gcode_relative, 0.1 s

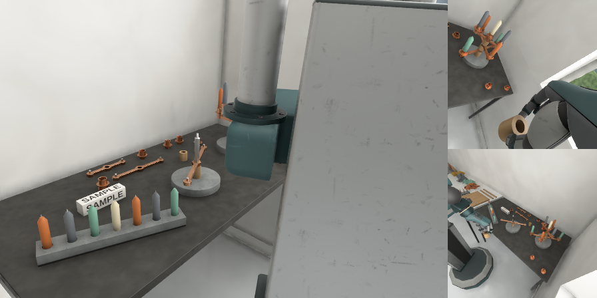R 459 2 1165, 1 -10 -99, 99 12 0, 15, tips 16 26 124, 15 69 125, 7 45 63. Base. Camera -475 129 1342, 90 18 -40, 23 -97 7

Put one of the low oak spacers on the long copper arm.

G91 G1 X0.3 Y0.5 Z0.0 A0.0 B0.0 C0.0 S0.3
M100 (base) 3.9 0.1 2.4
